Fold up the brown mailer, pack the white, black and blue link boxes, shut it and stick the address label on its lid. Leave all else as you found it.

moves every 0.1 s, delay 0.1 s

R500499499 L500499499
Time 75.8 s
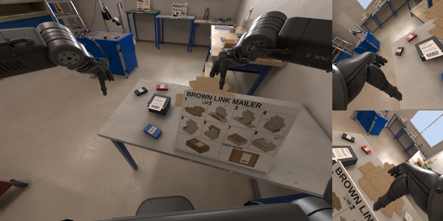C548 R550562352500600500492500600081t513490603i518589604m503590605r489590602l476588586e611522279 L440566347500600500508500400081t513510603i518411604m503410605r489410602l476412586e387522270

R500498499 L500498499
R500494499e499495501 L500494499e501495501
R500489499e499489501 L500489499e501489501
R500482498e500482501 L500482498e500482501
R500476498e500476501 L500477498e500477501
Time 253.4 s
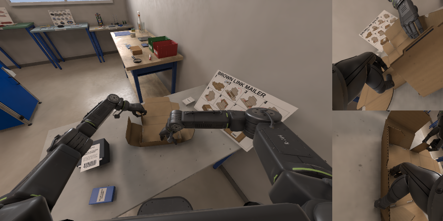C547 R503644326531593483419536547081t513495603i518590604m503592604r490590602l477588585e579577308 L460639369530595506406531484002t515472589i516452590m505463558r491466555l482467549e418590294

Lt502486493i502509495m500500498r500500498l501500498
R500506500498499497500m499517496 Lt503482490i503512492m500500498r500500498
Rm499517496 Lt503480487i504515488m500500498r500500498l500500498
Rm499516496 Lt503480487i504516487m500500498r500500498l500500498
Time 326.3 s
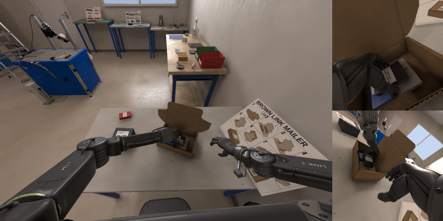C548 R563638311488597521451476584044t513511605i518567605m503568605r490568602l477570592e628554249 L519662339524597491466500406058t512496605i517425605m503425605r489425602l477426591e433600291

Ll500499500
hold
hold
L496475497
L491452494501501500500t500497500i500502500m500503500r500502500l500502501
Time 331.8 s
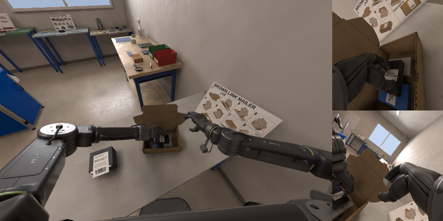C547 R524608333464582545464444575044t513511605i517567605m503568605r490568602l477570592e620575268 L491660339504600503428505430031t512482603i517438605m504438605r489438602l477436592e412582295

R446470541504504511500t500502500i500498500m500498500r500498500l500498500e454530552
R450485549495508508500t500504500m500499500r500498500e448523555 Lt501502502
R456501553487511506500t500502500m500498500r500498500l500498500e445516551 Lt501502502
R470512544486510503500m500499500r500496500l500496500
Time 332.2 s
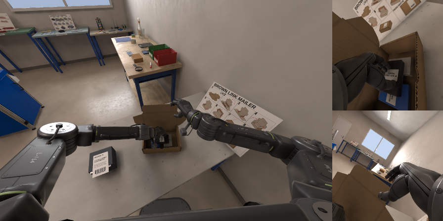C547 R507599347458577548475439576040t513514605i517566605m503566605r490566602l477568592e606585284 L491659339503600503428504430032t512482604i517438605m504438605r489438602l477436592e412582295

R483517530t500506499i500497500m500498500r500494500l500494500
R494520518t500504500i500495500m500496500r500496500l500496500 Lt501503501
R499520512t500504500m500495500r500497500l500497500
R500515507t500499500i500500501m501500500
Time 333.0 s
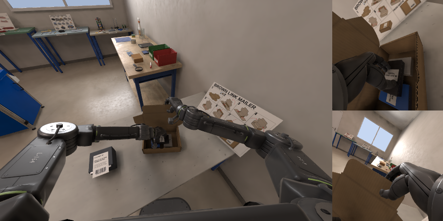C547 R501608358459581543482447583028t513520604i517560605m503561605r490560602l477562592e593590293 L491659339503600503428504430032t513482604i517438605m504438605r489438602l477436592e412582295

Rt500499500i500500501m500499500 Lt501505502
Ri500501500
Lt501505501
R500500501
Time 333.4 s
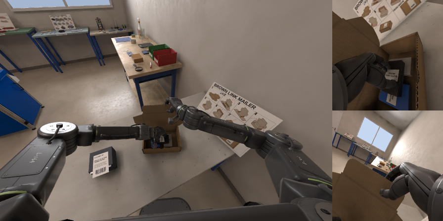C547 R501608358460581543482447583026t513521604i517559605m503560605r490560602l477562592e593590293 L491659339503600503428504430032t513482605i517438605m504438605r489438602l477436592e412582295

hold
R500500501 Lt501506500
R500500501
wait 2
Lt501506501
Ri500499500r500497500l500497500
Rt500508499i500497500m500498500
Rt500501500i500499500r500498500l500498500
Rt500505499i500498500
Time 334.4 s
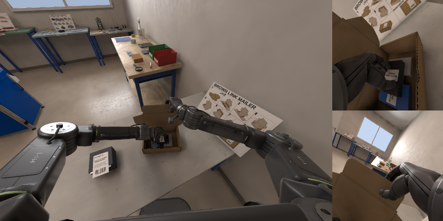C547 R501608359460581543482447583026t513520604i517559605m503560605r490558602l477560592e593590293 L491659339503600503428504430032t513483604i517438605m504438605r489438602l477436592e412582295

Rt501517495i500491498m500495498
Rt500501500i500499500m500499500
Rt501507498i500496499m500497499r500497500l500497500
Rt499492503i500502501m500500501r500498500l500498500
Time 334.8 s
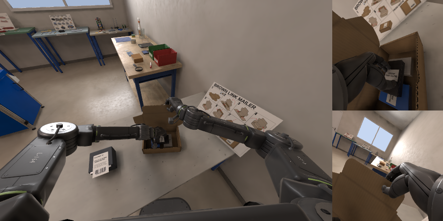C547 R501608359460581543482447583010t513532602i517553604m503556604r490558602l477559592e593590293 L491659339503600503428504430032t513483604i517438605m504438605r489438602l477436592e412582295

Rt500501500i500499500r500498500l500497500
Rt501513495i500493498m500497499r500499500l500499500 Lt501507501
Rt500498500i500501500m500501500
Rt500506498i500497499m500497499
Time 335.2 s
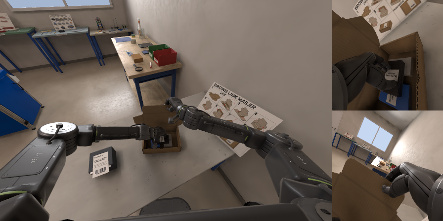C547 R501608359460581543482447583010t513531602i517553604m503555605r490555602l477557592e593590293 L491659339503600503428504430032t513483604i517438605m504438605r489438602l477436592e412582295

Rt501512496i500493498m500496499r500496500l500496500
Rt504526486i499485494m500491497r500497500l500497500
Rt503522488i499487495r500496500l500496500
Rt502519489i499484494m500495498r500496500l500497500
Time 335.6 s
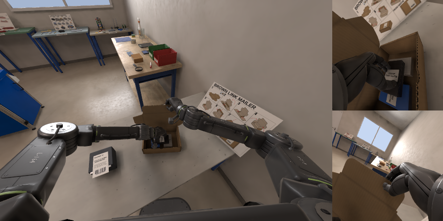C547 R501608359460581543482447583000t514538600i517551604m503550603r490552602l477554592e593590293 L491659339503600503428504430033t513483604i517438605m504438605r489438602l477436592e412582295

Rt502519490i500483493m500495499l500497500
Ri501482493l500497500
Rt502520488i502481492m501494498r500498500
Ri501480492m501493498r500498500l500498500 Lt501506502
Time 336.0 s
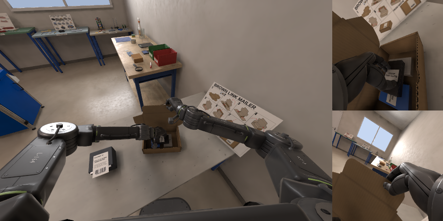C547 R501608359460581543482447583000t514540600i518551604m503548603r490549602l477550592e593590293 L491659339503600503428504430033t513483604i517438605m504438605r489438602l477436592e412582295

R499501494501500501500t501521488r500498500l500498500
R500502484503500501500r500498500
R502505476506501501500t502522487i503480491m500493496r500498500l500498500
R503509473509501502500
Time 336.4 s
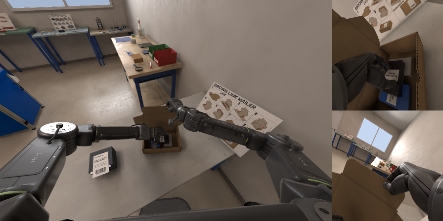C547 R501608357459580544483446583000t513540601i513550604m503548604r490546602l477548592e594591292 L491659339504600503428504430032t513483605i517438605m504438605r489438602l477436592e412582295

R502511480511500502500e506518479
R501513492514500503500e502519481 Lt501507500
R500514503516500503500t500520489i500478490m501491496r501494497e497520483
R499517510517500504500e493523483 Lt501508500
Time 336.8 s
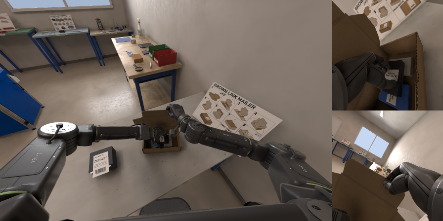C547 R502610351457572555485434574000t515542600i516551605m503549604r490546603l476547592e596596286 L491659339503600503428505430031t512482605i517438605m504438605r489438602l477436592e412582296

R499520511517500503500t502520487i500480491m501491496l501498499 Lt502508501
R498524509517500503500 Lt502508501
R498527507517500503500i499478491r500495498
R499529505516501504500
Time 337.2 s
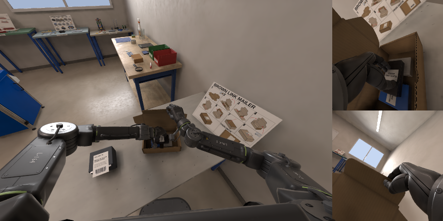C547 R502612354454557569488420558000t517545598i514553605m503551605r490548603l476548592e594603281 L491659339504600503428505430032t512482604i517438605m504438605r489438602l477436592e412582296

R499531504513500503500 Lt503508501
R499530502
R499528502 Lt503508501
R499525503t502523485i504482493m501490496l501498499
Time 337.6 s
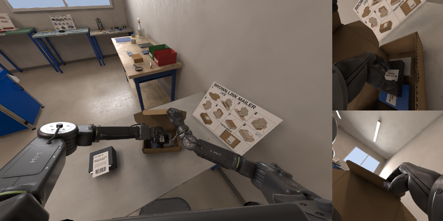C547 R502619355453544576490411545000t515540601i513550605m503551605r489551604l476549592e590610274 L491659339504600503428505430032t513483604i517438605m504438605r489438602l477436592e412582296

R499523504t503526483i503484493r501491497
R499521505t504529481i502486494r501491496
R498519504l500499500
Rt503527483i500482492m500486495r501489496l501498500 Lt502507502
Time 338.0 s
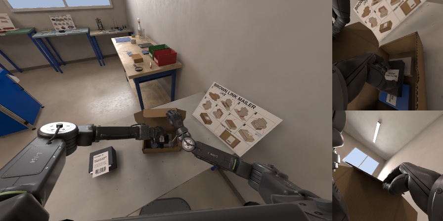C547 R501624356453542578490410543002t514537602i518549605m504554606r489555604l476550592e587612274 L491659339504600503428505430032t513483604i517438605m504438605r489438602l477436592e412582296

R499509499r501490496
R499499493
R500489488494499500500e511495496
R501482486492500500500r501492497l501496499e514493497
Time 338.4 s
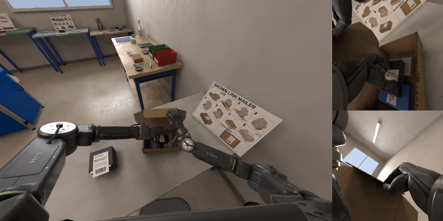C547 R501623355453542578490410543002t513537602i514549605m503554606r489554603l476550592e587612274 L491659339504600503428505430032t513483605i517438605m504438605r489438602l477436592e412582296

R501479486489500499500
R501478486486500498500
R501482488487499498500t502514493i502491497m500495498r500499500l501499500
Rt500499500i501500500m500502500r500502501l500501500
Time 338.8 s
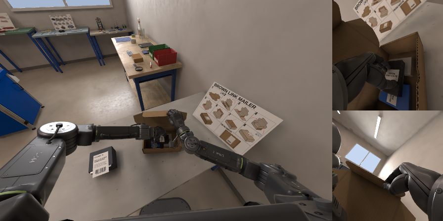C547 R502617350454550573489415551000t513538602i514548604m504550605r489550602l476548592e592610273 L491659339504600503428504430032t513483605i517438605m504438605r489438602l477436592e412581295

R500496496t500498501i500501500m500503501r500503501l500502500
Rt499497500m500503500r500503500l500503500 Lt501507500
Rt499498500i499500499
Rm500501500r499500500
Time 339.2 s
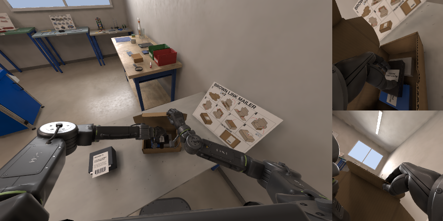C547 R502615348454556569488419557003t513536602i514551605m503552606r489553602l476550592e593607274 L491659339503600503428504430033t513483604i517438605m504438605r489438602l477436592e412581295

Rt500497500i499503499m500502500r500502500l500504500
Rt500493501i501503500l500506500
Rt500492502i502502501
Rt500493502i502501501l501503500
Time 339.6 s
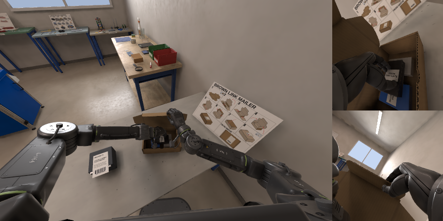C547 R502615348454556569488419557010t513531603i514553604m503555606r489554602l476555592e594607274 L491659339503600503428504430033t513484604i517438605m504438605r489438602l477436592e412581295

R501498496t500493501i502503501m500502499r500502500l501503500 Lt500505502
R502492488
R504487481t500494500i502505500m500504499r500504500l500504500
R505485478m500503500
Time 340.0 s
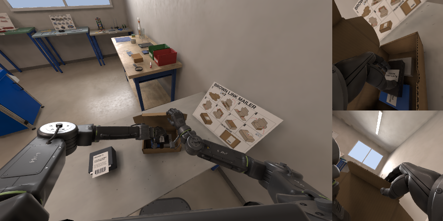C547 R502613346454556569488419557020t513523604i517556605m503556605r489556602l477558592e594607273 L491659339504600503428504430033t513483605i517438605m504438605r489438602l477436592e412581295

R504487481
hold
hold
hold
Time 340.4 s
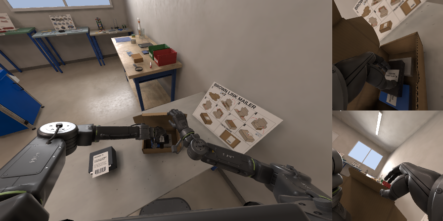C547 R503609340454556569488419557026t512520604i518559605m503559605r489559602l477561592e597606271 L491659339503600503428504430032t513483605i517438605m504438605r489438602l477436592e412581295

Lt500505500
hold
R503499500498500501500t500498500i500502500m500502500r500502500l500502500
R523491501490498507500 Lt500505501
R546487504480497514500t500497500i500503500m500503500r500503500l500503500e544457491
R563497510473495520500t500497500i500503500m500503500r500503500l500503500e554445483
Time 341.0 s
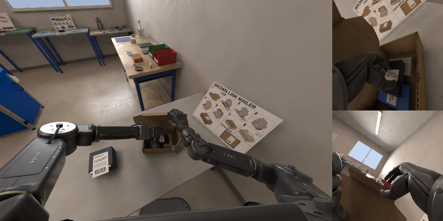C547 R505609340453557567489420560029t512519604i518560605m503560605r489560602l477562592e599605270 L491659339504600503428504430033t513483604i517438605m504438605r489438602l477436592e412581295

R570514515470495522500t500497500i500503500m500503500r500503500l500503500
R571532520469495522500t500496500i500503500m500503500r500503500l500503500
R570541523469495522500r500503500l500503500
R564547528469495522500t500496500i500503500m500503500r500504500l500504500 Lt500504501
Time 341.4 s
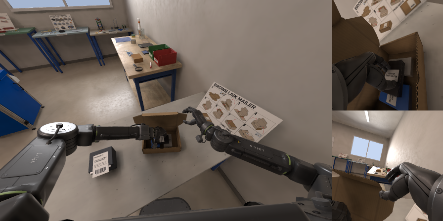C547 R523610343437562548500439579034t512516604i518563605m503563605r489563602l477565592e615588264 L491659339503600503428504430033t513483604i517438605m504438605r489438602l477436592e412582295

R556551534469495522500
R541554545469495522500t500496500i500504500m500504500r500504500l500503500
R524554554470494522500r500502500e469517550
R501548560476493517500r500502500l500502500e453523563 Lt501504501
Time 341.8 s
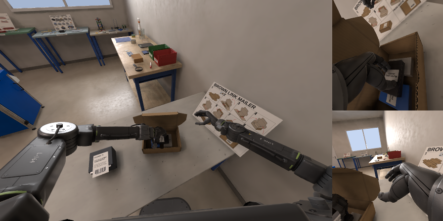C547 R545628354418554518506476597042t512512604i518567605m503567605r489568602l477569592e616587264 L491659339503600503428504430033t512483604i517438605m504438605r489438602l477436592e412582295

R478541558483491512500
R453530543491489508500i500501500
R438520525496488505500 Lt501503501
R448511510499491502500 Lt501502501
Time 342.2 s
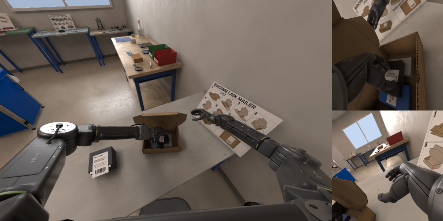C547 R541642372408539498498499600046t512510604i518569605m503569605r489570602l476571592e598595284 L491659339503600503428504430033t513484604i517438605m504438605r489438602l477436592e412581295

R469505503
Lt500502502
R497500500
hold
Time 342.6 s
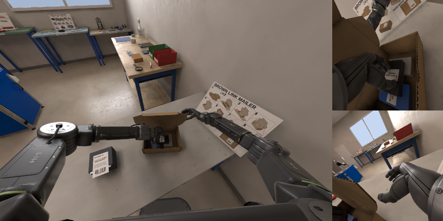C547 R529645374408537491490500599047t512510604i518569605m503569605r489570602l476571592e588598290 L491659339503600503428504430032t513483604i517438605m504438605r489438602l477436592e412581295

Lt500503501
R500500495
R501500484500499500500 Lt500503500
R502500475500498500500
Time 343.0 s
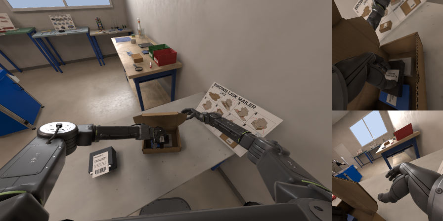C547 R528645374408538491490500600047t512510604i518569605m503569605r489570602l476571592e588598290 L491659339503600503428504430032t513483605i517438605m504438605r489438602l477436592e412581295

R500501472500496500500
R497502474500495500500 Lt500504500
R494503476500493500500t501498500
R489503477500492500500t501496501
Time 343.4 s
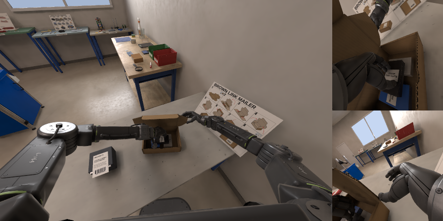C547 R528645366408538488487500599044t512512604i518569605m503569605r489570602l476571592e594598285 L491659339503600503428504430033t513483604i517438605m504438605r489438602l477436592e412581295

R485502479500490500500t501495501 Lt500503501
R481501481500488500500t501494501
R477499485500487500500t501493500
R475497488500486500500i500499500m500499500r500499500l500499500 Lt500502502
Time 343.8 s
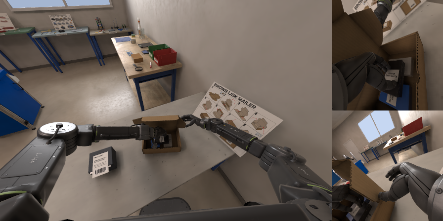C547 R525646358410538479477500597044t512513605i518569605m503569605r489570602l476571592e595598284 L491659339503600503428504430033t513484604i517438605m504438605r489438602l477436592e412581295

R474495492500486500500t501494500
R475494496500489500500t501501500m500500501r500497500l500497500
R478494499500493500500t501511499i500496500m500498500 Lt500502501
R481494501500498500500t502518498i500493499m500497499r500496500l500496500
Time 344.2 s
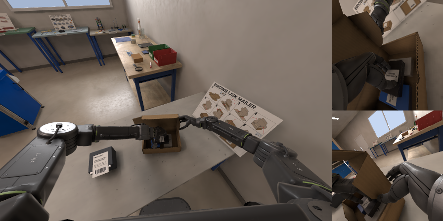C547 R518645355414538466464500593048t512507604i518569605m503568605r489569602l476570592e591597288 L491659339503600503428504430033t513483605i517438605m504438605r489438602l477436592e412581295

R484494502500503500500t503524496i499489499m500495499r500496500
R486494503500506500500t503523496i500488499m500495499
R488495504500508500500t502513498i500489499m500495500r500496500l500496500
R490495504500507500500t501506499i500489499m500494500r500494500l500493500 Lt500502500
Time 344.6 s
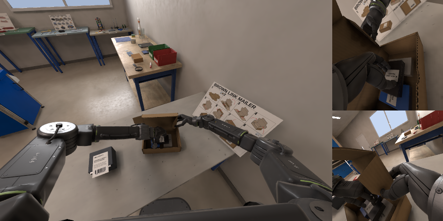C547 R512643355414538465463500593026t512525603i517563605m503564604r489564602l476566592e590597290 L491659339503600502428504430033t513483605i517438605m504438605r489438602l477436592e412581295

R491496505500507500500t501505499i500489498m500494500r500493500l500493500
R492497505500506500500t501508498i500490498m500494499r500494500l501494500
R493498505500506500500t502511497i500492498m500495499r500495500l501495500
R494498505500506500500t502512496i500493498m500496499r500496500
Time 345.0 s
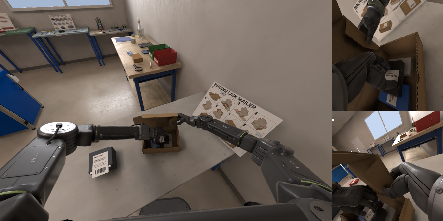C547 R509641357412538472470500595014t511528602i517553604m503557604r489557602l477559592e590597289 L491659338503600503428504430033t513483604i517438605m504438605r489438602l477436592e412581295

R495499505500506500500t503511496i500494498m500496499r500497500l500497500
R496499504500505500500i500494499r500497500l500497500
R496499504500505500500m500498500
R496499503500504500500t502509497i500493498m500498500r500498500l500498500
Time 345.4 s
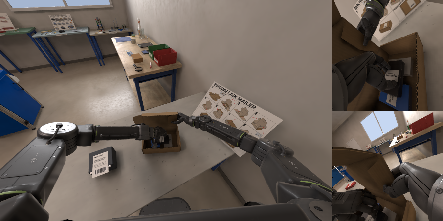C547 R508641359410538478476500597005t512533601i517550603m503552603r489553602l477554592e590598289 L491659339503600503428504430033t512483604i517438605m504438605r489438602l477436592e412581295

R496499501t502510497i500492497m500498500r500498500l500498500
Rt502511497m500498500 Lt501501501
Ri500492498m500498500r500498500l500498500
R497500499t502512496i500491498m500497500 Lt502501501
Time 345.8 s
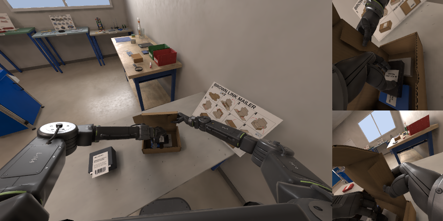C547 R507641359409538481479500598004t511534602i517550603m503550603r489550602l477552592e590598289 L491659339503600503428504430033t512484604i517438605m504438605r489438602l477436592e412581295

R497500498500499500500i500490497m500497499r500498500l500498500
R498500496500497500500t501506498i500495498m500499499r500499500l500499500
R499500494500495500500t500500499i500500499m500501500r500501500l500501500
R501501491500493500500t500500499i500501500 Lt502500501
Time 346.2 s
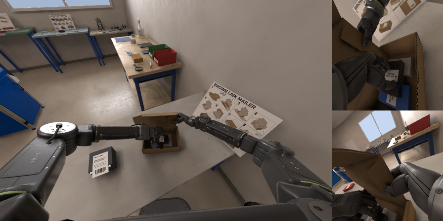C547 R508641359410538479478500597004t511533602i518550604m503550603r489549603l477550592e591598289 L491659339503600503428504430033t512483604i517438605m504438605r489438602l477436592e412581295

R504502489500492500500t500499500i500501500m500501500r500502500l500503500
R509504487500490500500t500501500r500501500l500502500
R513507487500489500500t501500500i500501500m500501500r500501500l500502500
R518509490500490500500t501495500i500505500m500505500r500505499l500507500
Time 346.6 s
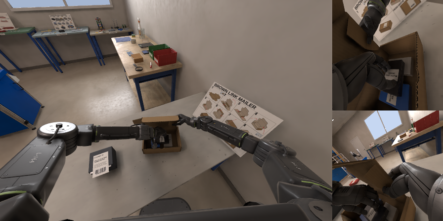C547 R509641355412538472470500595010t510530603i518552604m503553604r489553603l477552592e592597288 L491659339503600503428504430032t513482604i517438605m504438605r489438602l477436592e412581295

R523509493500493500500t502489501i500510500m500507500r501506499l500508500
R527509498499499500500r501506498l500509499 Lt500502501
R529507503499505500500t502487501i499509500m500505499r501506498l500510499
R524504506499508500500t501493501i499507500m500503499r501504498l500507499
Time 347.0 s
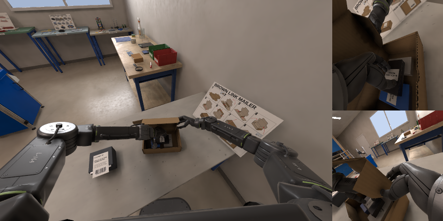C547 R516644353414538465462499592029t512521604i518562605m503563605r489564603l477561592e593597288 L491659338503600503428504430032t514482604i517438605m504438605r489438602l477436592e412581295

Ri499506500l500503500 Lt500502501
R507501503r500499500l500499500
Rt500501500i501498501m500498501r499497501
Ri501494501 Lt501502501
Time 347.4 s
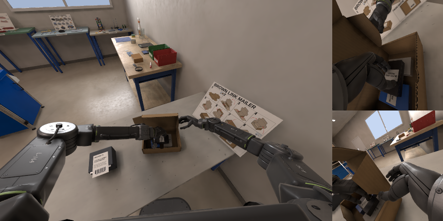C547 R521645355412537470468500595042t513514604i517570605m503566604r490567601l477567591e595597286 L491659339503600503428504430032t512483604i517438605m504438605r489438602l477436592e412581295

R500500500500501500500
Ri500496500m500499500
hold
R499500500
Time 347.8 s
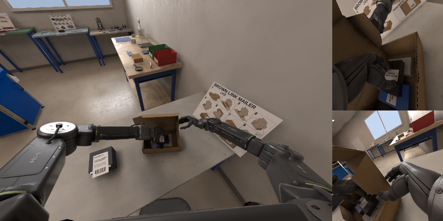C547 R521645355412537471469500595037t513515604i518564606m503564605r489564602l477566591e595597285 L491659339503600503428504430032t513483604i517438605m504438605r489438602l477436592e412581295

R501500500 L499507498503499498500t501503501i500499500r500499500l500499500
R510500499 L497492496509496492500
R520499494501500498500i500499500 L495475494517492485500t501504501i500498500m500499500
R524494476509500492500 L491459492524488479500t501505501l500499500
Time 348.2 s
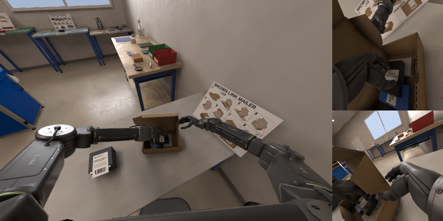C548 R523645354412537471469500595037t513515604i518564606m503564605r489564602l477566591e595597284 L491658338507600507430509429034t513484605i517438605m504438605r489437602l477435592e411583293

R522486455518499484500l500499500 L484451490526486477500t500502500i500498500m500498500r500498500l500498500
R518482440526499478500m500499500 L470455490517485476500t499500499e462524438
R513481437528498475500i500499500m500499500r500499500 L455464491504485474500m500498500e461506444
R501485445529498475500 L441475494493485472500t499500499i500499500r500499500l500499500e458489449
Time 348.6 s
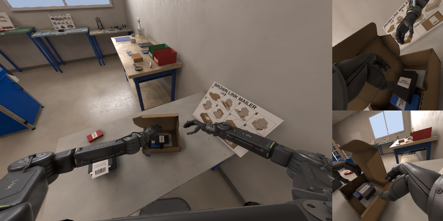C548 R531642341420557481468487594036t513515604i518563606m503564605r489564602l477565591e608590275 L486643336528591531448542426038t513486605i517436605m504436605r489435602l477433592e398595274

R487489457528498476500 L432483495486486471500t500501500i500498500m500498500r500498500l500498500e459481451
R471494472527498478500t500501500 L429489495483487473500
R460498484526499478500t499500500l500499500 L431491494483489474500i500499500r500499500l500499500
R451503492526499478500t500501500m500499500 L435493500483489474500t500502500i500499500m500499500r500499500l500499500
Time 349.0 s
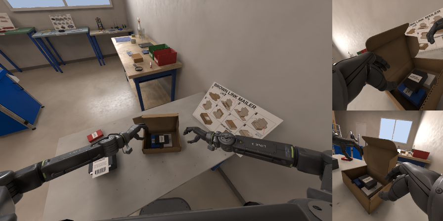C548 R528640329437578499461470587035t513515604i518562606m503563605r489564602l477565591e617578270 L469638334548584526471543415040t513487605i517434605m503434605r489434602l477432592e385590258

R443508496526499476500 L438496510482488473500t500501500
R441512501523497475500t500501500r500499500 L443501525481487472500t500502500i500498500m500498500r500498500l500498500
R442514506518493474500 L449506540481487471500t500501500i500499500m500499500r500499500l499500500
R449518513507488475500 L454510551481487471500t500502500i500498500m500498500r500498500l500498500
